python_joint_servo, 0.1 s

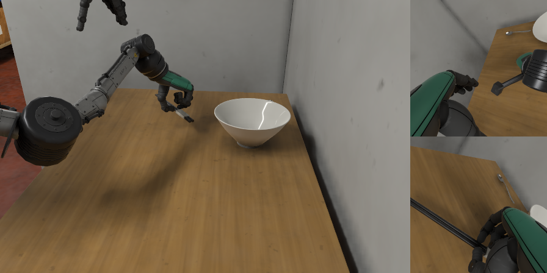R joints 74 24 -48 73 28 -77 43, 720 -166 42, 0 -1 -100, 99 -17 0, 2, tips 18 34 106, 18 58 108, 7 44 65, -10 42 58, -22 41 52. L joints 114 13 -72 83 61 -97 64, 593 -37 278, 0 0 -100, -100 0 0, 96, tips 15 12 123, 21 -106 124, 4 -106 125, -13 -107 122, -28 -104 102. Torso joints 142. Camera 169 -911 462, 58 66 -47, 75 -66 1
right.servo_j([1.298, 0.416, -0.846, 1.266, 0.495, -1.349, 0.743])
right.gripper.move(0.002)
right.move_thumb(0.018, 0.034, 0.106)
right.move_index(0.018, 0.058, 0.108)
right.move_middle(0.007, 0.044, 0.065)
right.move_ring(-0.010, 0.042, 0.058)
right.move_little(-0.022, 0.041, 0.052)
left.servo_j([1.995, 0.230, -1.249, 1.455, 1.073, -1.695, 1.116])
left.gripper.move(0.096)
left.move_thumb(0.015, 0.012, 0.123)
left.move_index(0.021, -0.106, 0.124)
left.move_middle(0.004, -0.106, 0.125)
left.move_ring(-0.013, -0.107, 0.122)
left.move_little(-0.028, -0.104, 0.102)
torso.move(0.142)

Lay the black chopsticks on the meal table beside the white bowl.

right.servo_j([1.310, 0.421, -0.837, 1.271, 0.506, -1.367, 0.731])
right.gripper.move(0.000)
right.move_thumb(0.018, 0.036, 0.105)
right.move_index(0.019, 0.055, 0.106)
right.move_ring(-0.010, 0.042, 0.057)
